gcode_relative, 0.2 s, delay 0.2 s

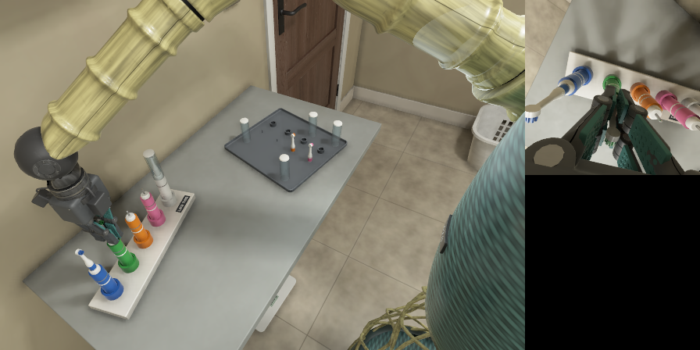R 802 191 158, 0 0 -100, 20 -98 0, 4. Base. Camera 290 367 724, 37 -59 -72, -88 -46 -7

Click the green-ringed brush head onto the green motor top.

G91 G1 X0.7 Y0.0 Z-3.7 A0.0 B0.0 C0.0 S0.0
